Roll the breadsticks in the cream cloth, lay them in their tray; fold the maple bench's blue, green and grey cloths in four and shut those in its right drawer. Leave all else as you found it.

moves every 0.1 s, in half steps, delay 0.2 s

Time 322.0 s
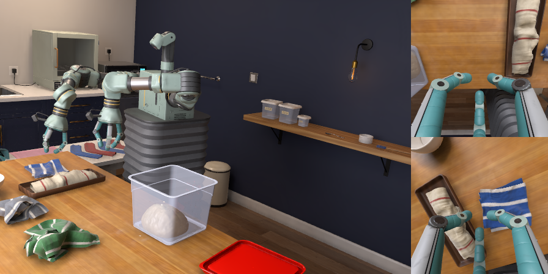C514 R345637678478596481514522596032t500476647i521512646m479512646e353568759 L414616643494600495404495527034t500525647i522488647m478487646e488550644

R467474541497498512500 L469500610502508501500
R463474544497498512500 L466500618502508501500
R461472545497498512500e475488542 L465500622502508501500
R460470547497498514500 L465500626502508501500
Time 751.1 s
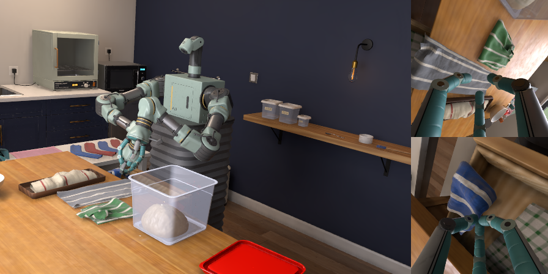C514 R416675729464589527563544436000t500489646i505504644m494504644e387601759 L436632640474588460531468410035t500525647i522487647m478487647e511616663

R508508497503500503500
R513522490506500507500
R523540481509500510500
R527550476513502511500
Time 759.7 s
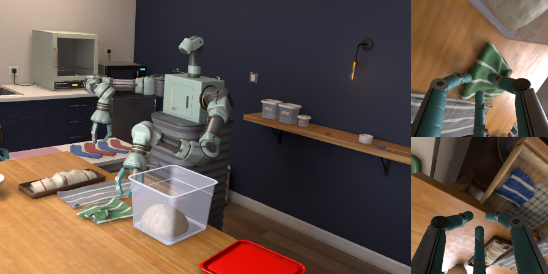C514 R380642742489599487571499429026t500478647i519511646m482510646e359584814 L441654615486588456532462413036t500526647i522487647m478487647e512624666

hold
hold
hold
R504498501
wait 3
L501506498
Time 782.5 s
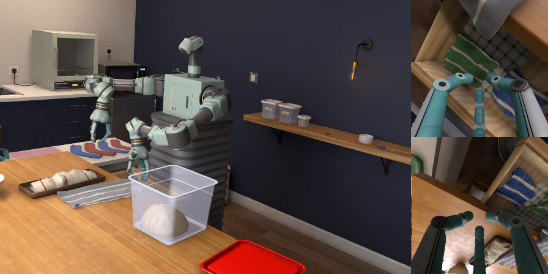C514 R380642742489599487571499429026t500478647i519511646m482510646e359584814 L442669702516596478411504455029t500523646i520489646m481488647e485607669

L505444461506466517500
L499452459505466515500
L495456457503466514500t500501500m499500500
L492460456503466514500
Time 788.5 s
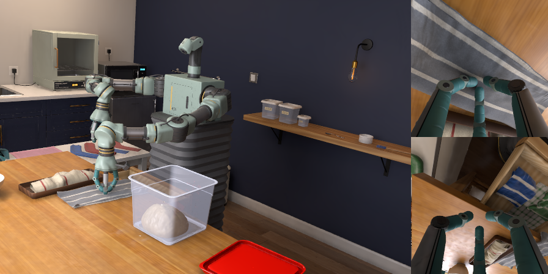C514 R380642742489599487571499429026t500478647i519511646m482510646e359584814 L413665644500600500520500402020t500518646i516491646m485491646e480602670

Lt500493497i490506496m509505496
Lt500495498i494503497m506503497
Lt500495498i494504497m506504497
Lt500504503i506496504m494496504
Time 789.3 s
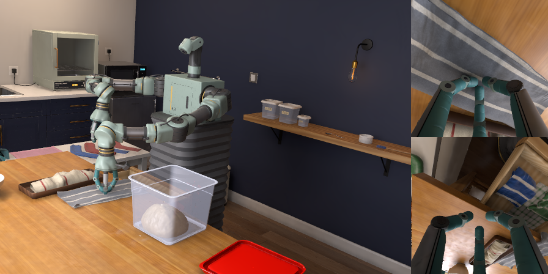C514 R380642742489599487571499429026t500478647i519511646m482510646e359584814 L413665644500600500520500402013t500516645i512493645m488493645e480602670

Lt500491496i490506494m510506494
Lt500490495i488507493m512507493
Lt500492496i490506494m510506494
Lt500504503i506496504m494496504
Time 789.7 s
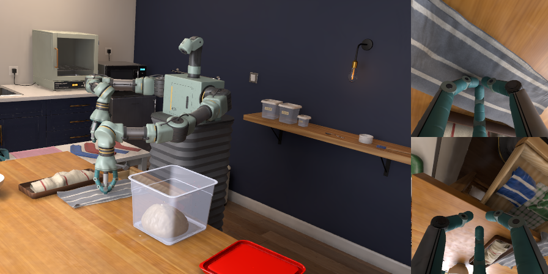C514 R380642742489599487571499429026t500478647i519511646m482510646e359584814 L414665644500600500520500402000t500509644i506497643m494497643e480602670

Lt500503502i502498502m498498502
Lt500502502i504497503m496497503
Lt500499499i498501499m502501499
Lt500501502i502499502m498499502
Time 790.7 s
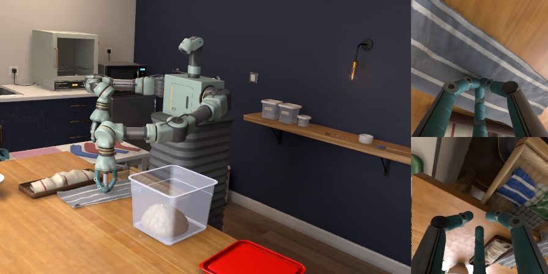C514 R380642742489599487571499429026t500478647i519511646m482510646e359584814 L414665644500600500520500402000t500508645i506497645m494497645e480602670

Lt500498502i499500502m501500502
Lt500496501i496502501m503502501
L504500501t500494500i495502500m505502500
Lt500493499i494503499m506503499
Lt500495498i495503498m504502498
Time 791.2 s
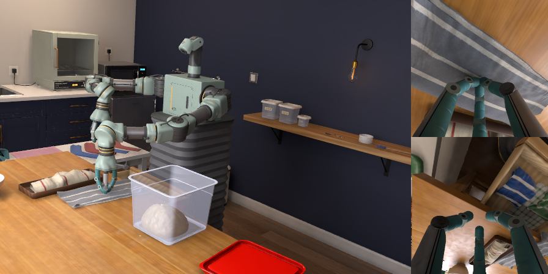C514 R380642742489599487571499429026t500478647i519511646m482510646e359584814 L414664644500600500520500402000t500508648i507496648m494496648e480602670

Lt500489494i488507493m511507493
Lt500484491i482511488m518511488
Lt500483490i479512486m521512486
Lm520512486
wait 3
L505494504
L507486505499500502500
L509474506497498503500
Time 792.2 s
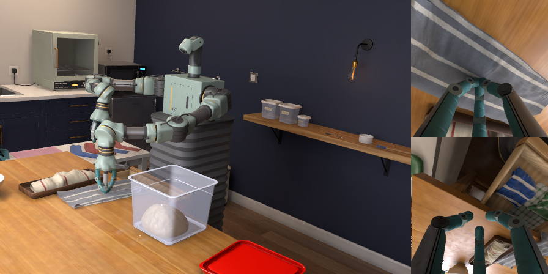C514 R380642742489599487571499429026t500478647i519511646m482510646e359584814 L413664644500600500520500402000t500506648i505497648m495497648e480602670

L509466506
L509464504497498503500
L509470506497500503500
L507478503t500497498i497502497m503502498
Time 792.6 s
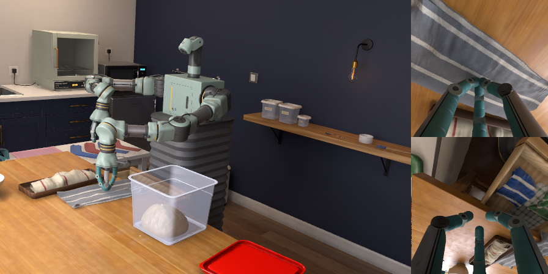C514 R380642742489599487571499429026t500478647i519511646m482510646e359584814 L414660645499600498521499402000t500506648i506497648m495496648e483600668

hold
Lt500495498i495503497m505504497
Lt500493496i491505495m508505495
Lt500495498i494504497m506504497
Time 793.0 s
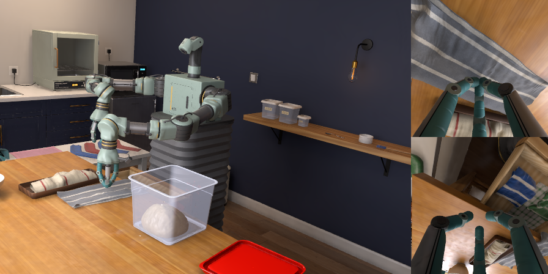C514 R380642742489599487571499429026t500478647i519511646m482510646e359584814 L415658645498600497521498402000t500506648i507496648m494496648e484600667

Lm505504497
Lt500495498
Lt500495498
Li495503497m505503497
hold
Lt500496497m504503497
hold
Li494503497m505503497
Lt500494497i493504496m507504496
hold
L507494505499500502500t500497498i495503497m504503497
L510492506496500505500t500501499i499500498m501501498
L516488508493498506500t500508499i506497499m494497499
L519486512493498508500t500503499i502498499m498498499
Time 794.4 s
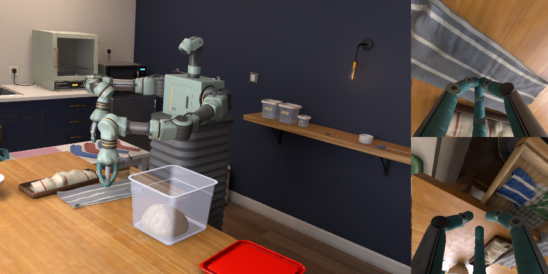C514 R380642742489599487571499429026t500478647i519511646m482510646e359584814 L415658645497600497521497402000t500508647i507496648m493496647e485600667

L521484513492498510500t500508500i508495500m492495500
L525482514489498511500t500503500i504498500m496498500
L526480517489498513500t500507500i507496500m493496500
L528480517488498515500t500504500i504498500m496498500
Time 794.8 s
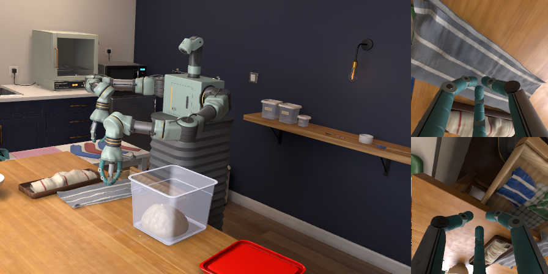C514 R380642742489599487571499429026t500478647i519511646m482510646e359584814 L417655647492599492522494403014t500515647i513492647m487492646e492600663

L529480518488500515500t500507500i506497500m494497500
L531480519488500515500t500504500i504498500m496498500
L531478519486498514500t500506500i506497500m494497500
L531478521485498516500i504498500m496498500
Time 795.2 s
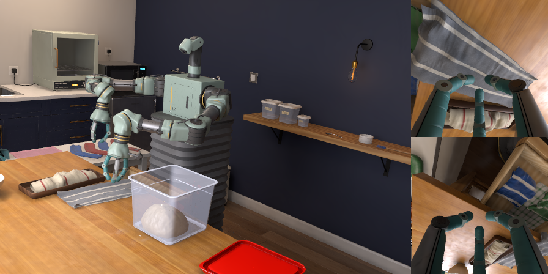C514 R380642742489599487571499429026t500478647i519511646m482510646e359584814 L421653649485598484523488403027t500522646i518489646m482489646e501600660

L531480521485498516500t500506500i506497500m494497500
L531482521487498516500i504498500m496498500
L531484521488498515500t500506500i506497500m494497500
L531486521488498515500t500504500i504498500m496498500
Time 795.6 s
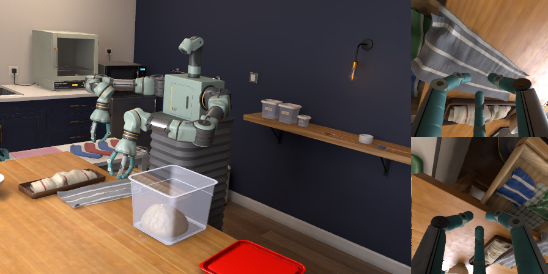C514 R380642742489599487571499429026t500478647i519511646m482510646e359584814 L426650652477594476526482405040t500528646i524486647m476486646e509601658

L531490521488498515500t500506500i505497500m495497500
L531492521489500513500t500504500
L528496522489500513500t500506500i505497500m495497500
L528498522489500511500t500504500
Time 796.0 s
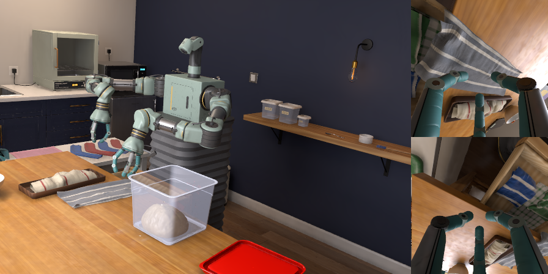C514 R380642742489599487571499429026t500478647i519511646m482510646e359584814 L430648655470590469528477407052t500534646i529483647m471483646e516602657

L529502524489500511500t500506500i505497500m495497500
L532502523489498513500t500503500
L533506526489498513500t500505500i505497500m495497500
L535508527490498513500
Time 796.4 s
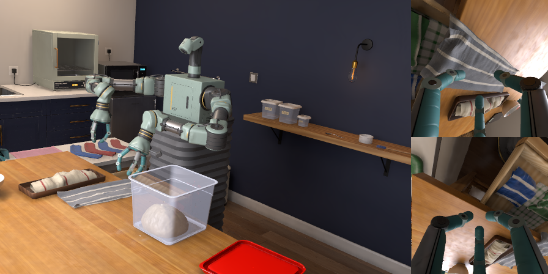C514 R380642742489599487571499429026t500478647i519511646m482510646e359584814 L434648658464586464530473408064t500540646i534480647m466480646e522604657

L533508526490500513500t500506500i505497500m495497500
L533510526490500513500t500504500
L531512525489500511500t500506500i505497500m495497500
L529514524490500509500t500503500
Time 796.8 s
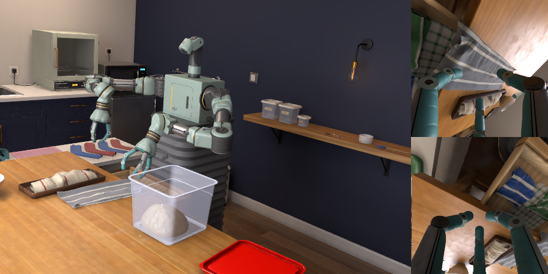C514 R380642742489599487571499429026t500478647i519511646m482510646e359584814 L439650662458581458532470410075t500546646i539478647m461478646e528607658

L524514520490498509500t500506500i506497500m494497500
L521514517493498508500t500503500i503498500m497498500
L516514515495500507500t500506500i505497500m495497500
L513514511496500505500t500503500
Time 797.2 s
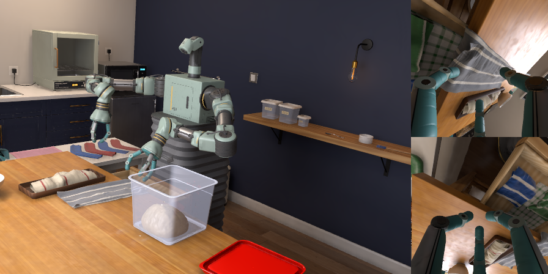C514 R380642742489599487571499429026t500478647i519511646m482510646e359584814 L443652665455576454534467412087t500552647i545475647m455475646e531611659

L508518507t500505500i505497500m495497500
L503520503497500503500m497498500
L500524500t500505500i504498500m496498500
L498528499i503498500m497498500
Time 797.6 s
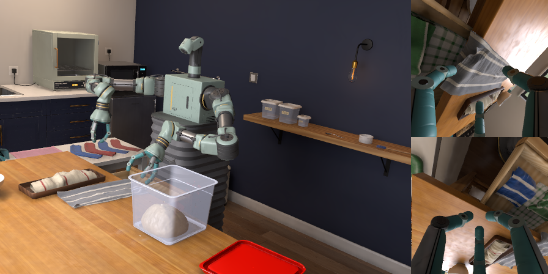C514 R380642742489599487571499429026t500478647i519511646m482510646e359584814 L444655666453574452535466413097t500557647i549472647m451472646e533614660

L496530499t500504500i503498500m497498500
L496532499499500502500
L496532499t500503500i503498500m497498500
L497530497
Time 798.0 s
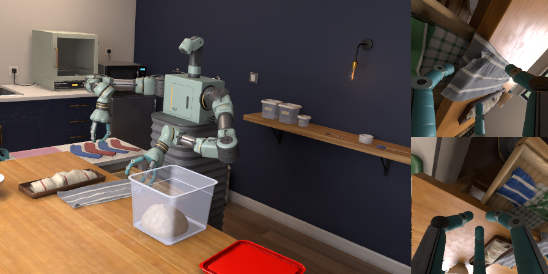C514 R380642742489599487571499429026t500478647i519511646m482510646e359584814 L444660666453574452535466413106t500561647i553470647m448470647e534617662

L499524497t500504500i504498500m496498500
L498518499t500503500
L500510500i502499500
hold
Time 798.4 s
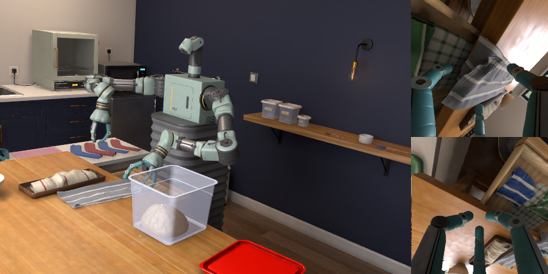C514 R380642742489599487571499429026t500478647i519511646m482510646e359584814 L443665665452573452536466413114t500565647i556468647m444468647e534619663

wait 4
L500498500
hold
hold
hold
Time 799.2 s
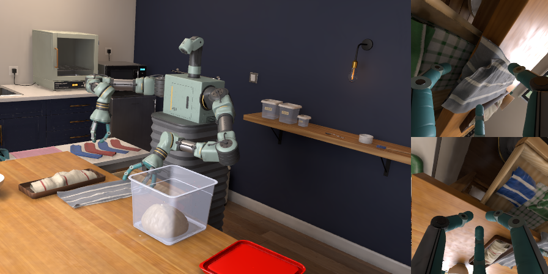C514 R380642742489599487571499429026t500478647i519511646m482510646e359584814 L443666665452573452536466413115t500566647i557468647m443468647e534619663

L493498495
L487500489
L480502481
L475502475
L475502477
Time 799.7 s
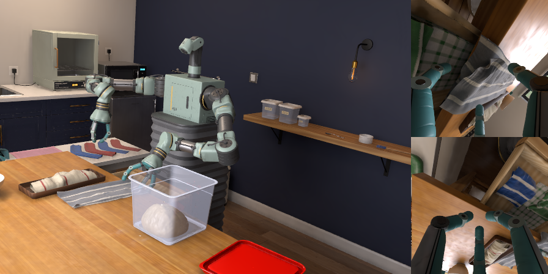C514 R380642742489599487571499429026t500478647i519511646m482510646e359584814 L442666664452573452535466413115t500566647i557468647m443468647e533619663

L478502479
L485500488
hold
hold
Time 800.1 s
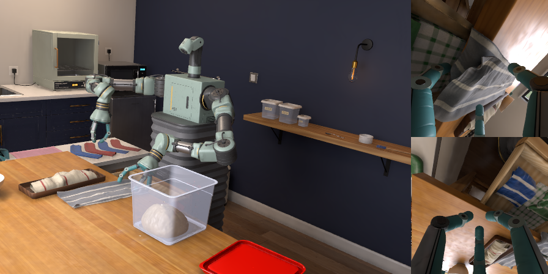C514 R380642742489599487571499429026t500478647i519511646m482510646e359584814 L438667660452573452536466413115t500566647i557468647m443468647e531619662

hold
L502496501t500497500i497501500m502501500
L503494503501500498500t500495500i496502500m505502500
L503492503503500497500t500492501i492504501m508505501
L503492503504500495500i493504501m507504501
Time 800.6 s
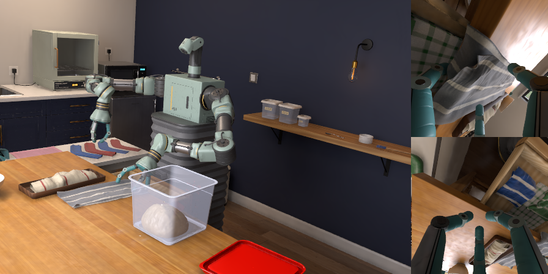C514 R380642742489599487571499429026t500478647i519511646m482510646e359584814 L437667659452574452535466413111t500563647i556468647m445468647e531619662

L503492503t500495500i493504501m506503501
L503492503503500497500t500497499m504502500
L505492504503500497500t500497500i494503500m503502500
L505490504504500495500t500496500i493504500m503502500
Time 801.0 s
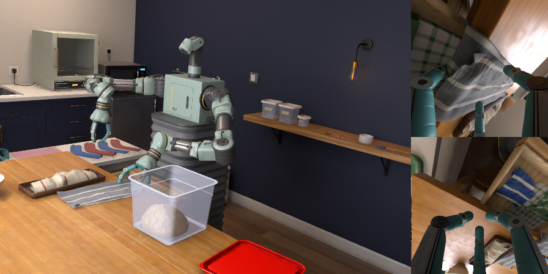C514 R380642742489599487571499429026t500478647i519511646m482510646e359584814 L437666660454576454535467412097t500556647i551470648m453473648e530618662

L505490504504500495500t500496500i493504500m504502500
Lt500495499i494504499m504503499
L503492503503500497500t500496499i494504499m505503499
L503492503503500497500t500494499i492505499m506503499
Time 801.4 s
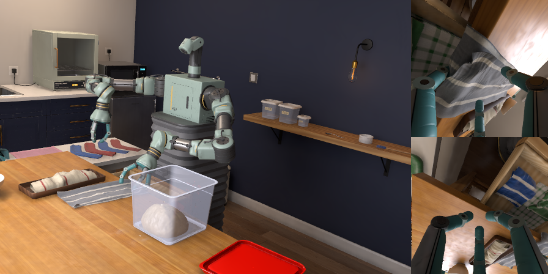C514 R380642742489599487571499429026t500478647i519511646m482510646e359584814 L438665660456578455534468411087t500551647i546473647m457475647e530616661

L503492503504500495500t500493500i491505499m506503499
L503492503504500495500t500493500i491505499m506503499
L503492503504500495500t500493500i491505499m506503499
L503490503t500494499i491505499m506503499
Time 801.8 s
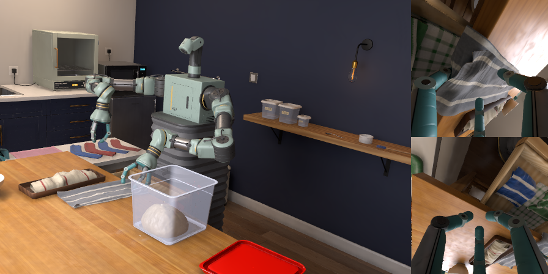C514 R380642742489599487571499429026t500478647i519511646m482510646e359584814 L438665661458580457533470411073t500543646i541476646m463479646e529615661

L503490503503500497500t500494499i491505499m505503499
L503490503503500497500t500495500i491505499m504503500
L503492503504500495500t500496500i491505499m504502500
L503492503t500496500i491505499m504502500
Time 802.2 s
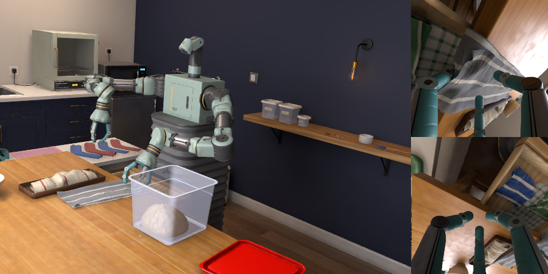C514 R380642742489599487571499429026t500478647i519511646m482510646e359584814 L439664661459582459532471410060t500536645i537479646m470482645e529614660

L503492503503500497500t500496500i491505499m504502500
L503492503503500497500i491505499m503502500
L503492503504500495500t500497500i491505499m503502500
L504494501504500495500t500497500i491505499m503502500
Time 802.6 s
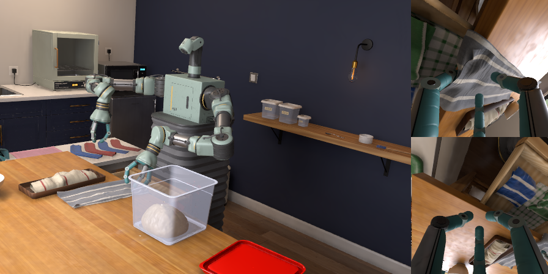C514 R380642742489599487571499429026t500478647i519511646m482510646e359584814 L439663662461583461532472409050t500531645i532481646m474485645e528613660

L503494503504500495500t500497499i492505498m503502499
L503496503504500495500t500497499i492505498m503502499
L503496503505500493500t500497500i492505498m503502500
L503496503507500494500m502501500
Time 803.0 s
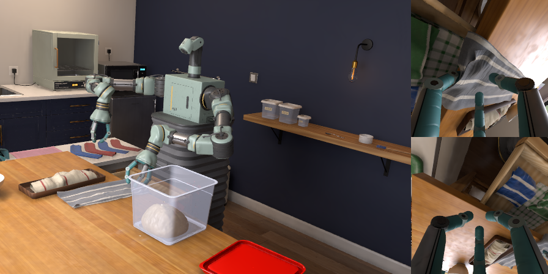C514 R380642742489599487571499429026t500478647i519511646m482510646e359584814 L440663662463585463531474409042t500527645i528483646m477487644e527612659

L503496503507500494500t500498500i494504499m502501500
L504498501506500496500t500497500i494503499m502501500
L503498503504500495500i495503499m502501500
L505496504504500495500t500498500i494503499m502501500
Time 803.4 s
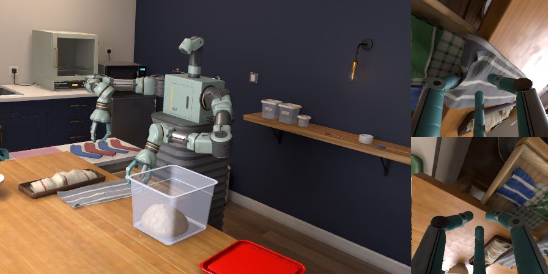C514 R380642742489599487571499429026t500478647i519511646m482510646e359584814 L440663663466588466530476408035t500524645i524486645m480488644e527610659

L505496504505500493500t500498500i495503499m502502500
L505496504505500493500t500498500i495503499m502502500
L505498504507500494500t500497500i496503499m503502500
L504498506507500494500t500496499i495503499m504502499
